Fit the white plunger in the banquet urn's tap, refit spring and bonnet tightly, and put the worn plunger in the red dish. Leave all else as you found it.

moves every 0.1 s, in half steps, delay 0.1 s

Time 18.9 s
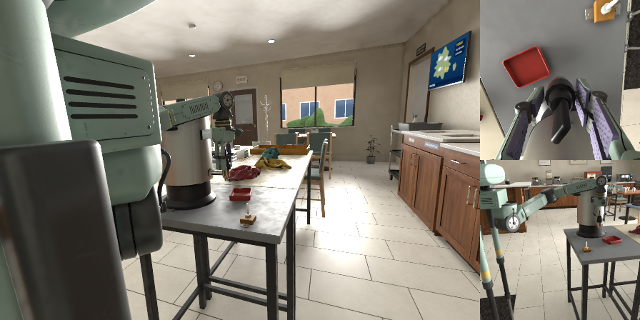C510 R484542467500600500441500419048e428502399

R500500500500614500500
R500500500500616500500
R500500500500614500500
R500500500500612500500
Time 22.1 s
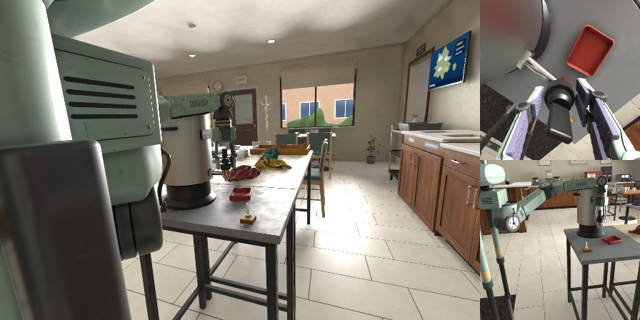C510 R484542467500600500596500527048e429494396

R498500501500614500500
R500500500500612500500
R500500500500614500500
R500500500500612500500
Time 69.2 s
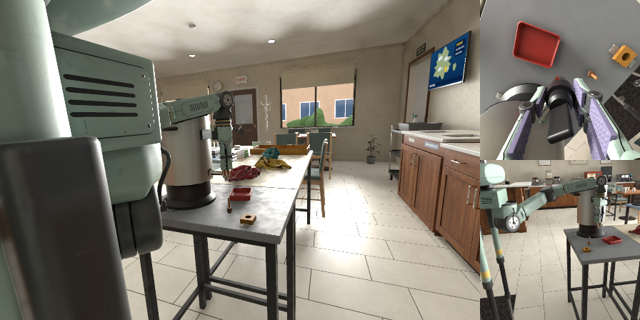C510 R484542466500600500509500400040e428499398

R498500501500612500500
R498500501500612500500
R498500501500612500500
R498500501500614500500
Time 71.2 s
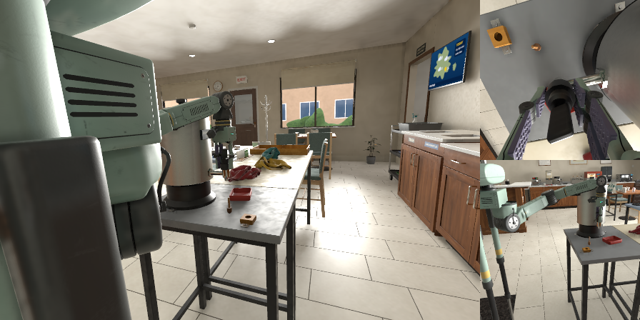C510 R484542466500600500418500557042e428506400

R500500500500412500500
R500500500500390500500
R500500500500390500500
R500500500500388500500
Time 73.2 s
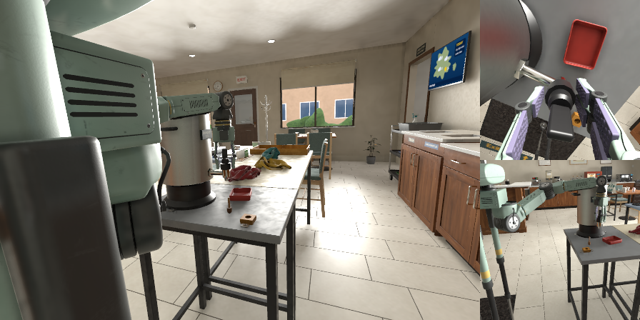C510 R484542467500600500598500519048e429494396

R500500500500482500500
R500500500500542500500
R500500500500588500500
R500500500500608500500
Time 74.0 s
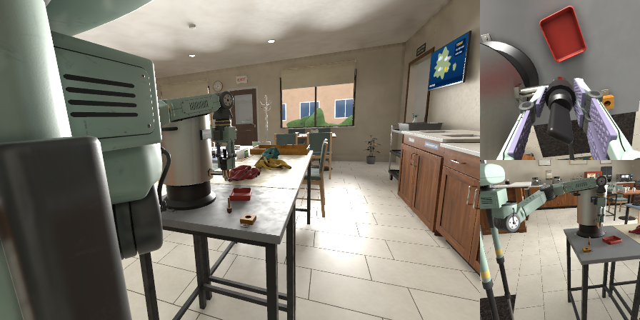C510 R484542467500600500580500440040e429497397

R499500498500614500500
R499500498500614500500
R497500499500612500500
R497500499500614500500
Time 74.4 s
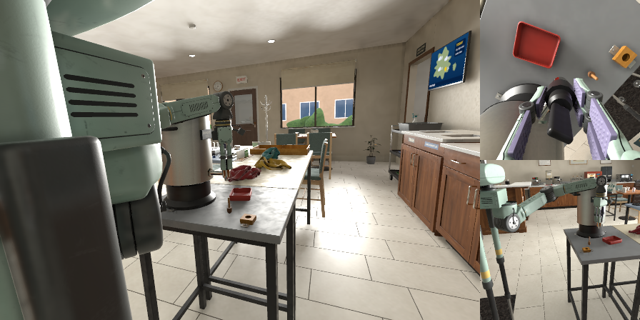C510 R484542466500600500510500401040e428500398

R498500501500614500500
R498500501500614500500
R498500501500616500500
R498500501500616500500
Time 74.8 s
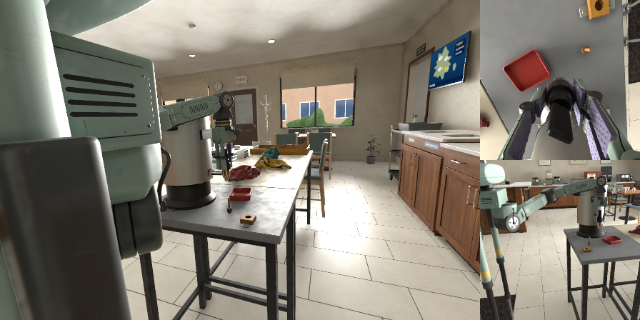C510 R484542466500600500433500426040e428502398

R498500501500614500500
R498500501500612500500
R499500503500610500500
R499500503500614500500
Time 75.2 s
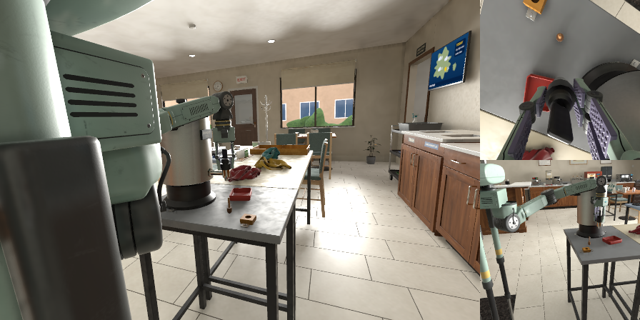C510 R484542466500600500400500500040e428504399

R499500503500606500510
R499500503500566500508
R499500503500518500500
R500498500500458500500
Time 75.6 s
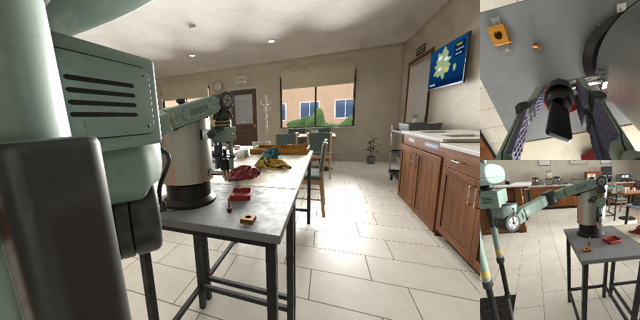C510 R484542467500600500417500556048e428506400

R500498500500414500500
R500500500500392500500
R500500500500388500500
R500500500500386500500
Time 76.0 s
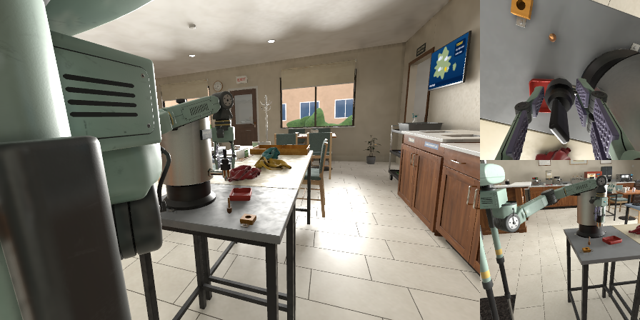C510 R484542467500600500400500498048e428505399

R500500500500386500500
R500500500500384500500
R500500500500386500500
R500500500500386500500
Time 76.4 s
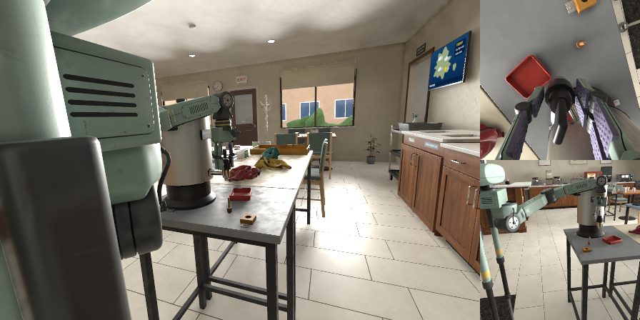C510 R484542467500600500434500425048e428503399

R500500500500388500500
R500500500500386500500
R500500500500388500500
R500500500500386500500
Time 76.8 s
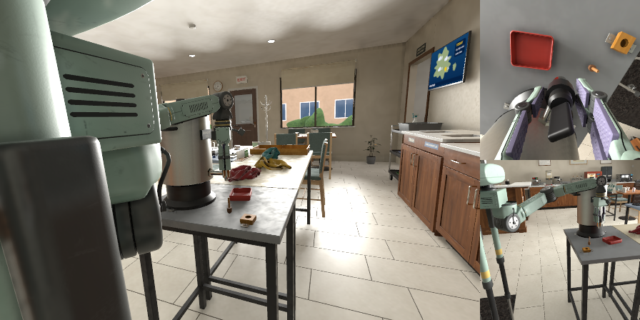C510 R484542467500600500512500401048e428500398

R500500500500388500500
R500500500500386500500
R500500500500388500500
R500500500500388500500
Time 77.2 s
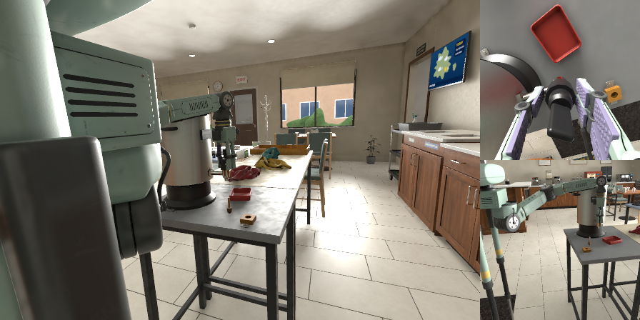C510 R484542467500600500581500441048e428498397

R500500500500386500500
R500498500500388500500
R500500500500392500486
R500500500500432500500
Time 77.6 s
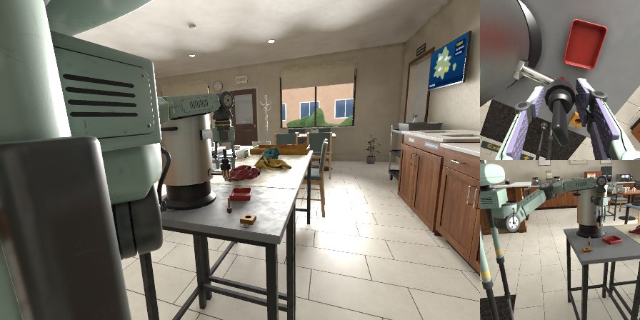C510 R484542467500600500598500520048e429494396

R500500500500474500500
hold
hold
R502500499500548500500
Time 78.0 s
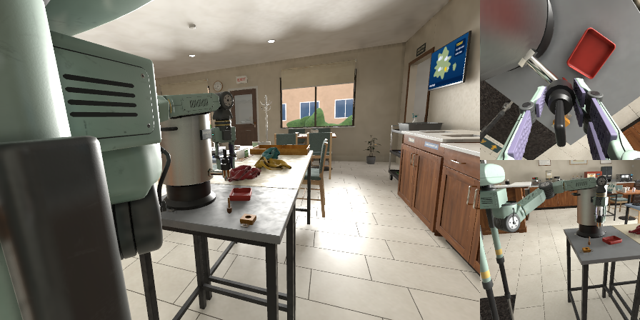C510 R484542467500600500592500540040e429493395

R502500499500594500500
R500500500499614498490
R500500500499616498500
R499500498500612500500
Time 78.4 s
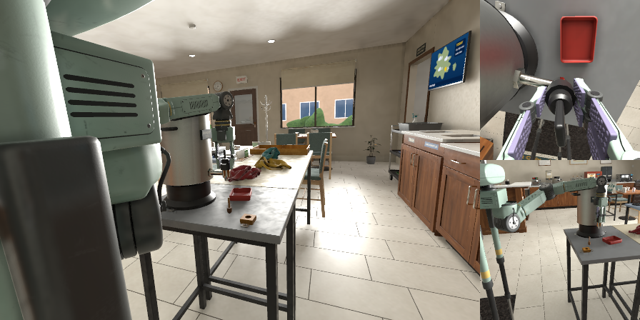C510 R484542467500600500597500476040e429495396

R499500498500610500500
R499500498500612500500
R499500498500616500500
R499500498500614500500
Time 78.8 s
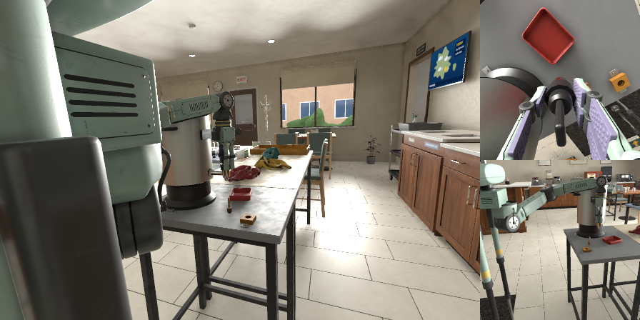C510 R484542467500600500549500413040e428499397

R497500499500614500500
R497500499500612500500
R497500499500612500500
R498500501500614500500
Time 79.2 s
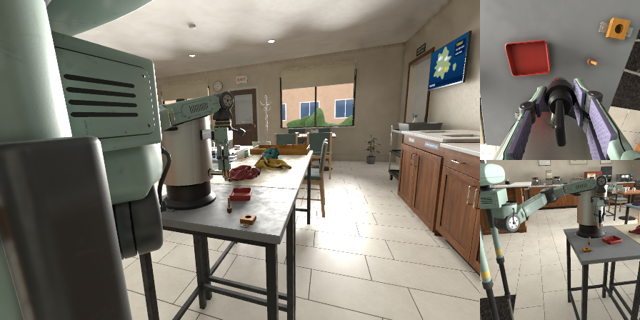C510 R484542466500600500468500405040e428501398

R498500501500612500500
R498500501500612500500
R498500501500612500500
R498500501502614499500
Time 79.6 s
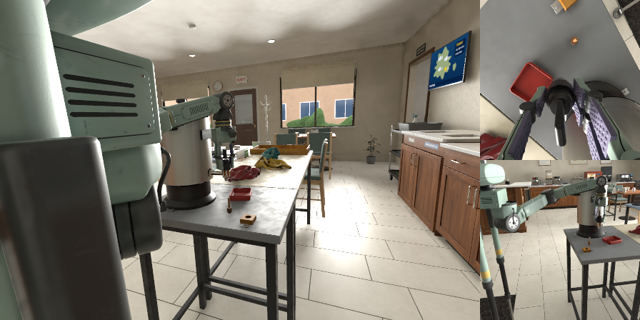C510 R484542466500600499409500459040e428504399

R498500501502614499500
R499500503502612499500
R499500503502606499510
R499500503502570499509
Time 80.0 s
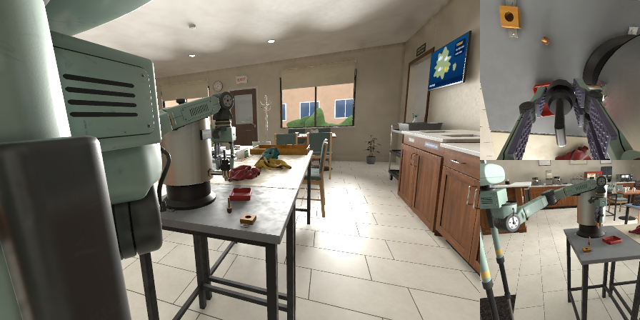C510 R484543466500600500408500539040e428506399

R499500503500520500500
R500500500500458500500
R500500500500412500500
R500498500500390500500
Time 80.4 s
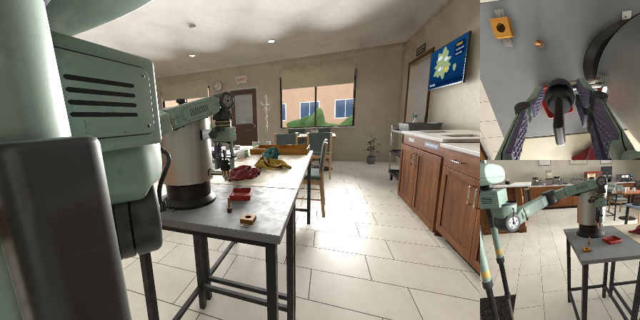C510 R484543466500600500408500538049e428506400

R500498500500388500500
R500500500500386500500
R500502500500386500500
R500500500500386500500
